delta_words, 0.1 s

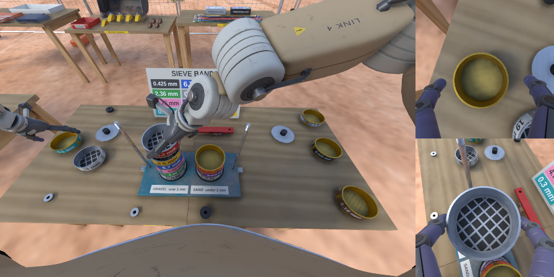R -131 326 243, -59 77 23, 36 -1 93, 102, tips 0 -61 146, 0 57 147. L -640 473 365, -13 91 38, 95 0 32, 120, tips 0 68 146, 0 -68 147. Base. Camera 545, 0 80 59, 100 0 0

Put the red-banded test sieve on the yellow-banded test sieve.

R left 2 down 2 near 1 tipaway 0 close 14t500521501i500470499 L left 4 down 6 near 2 open 1i500499500 B500500500
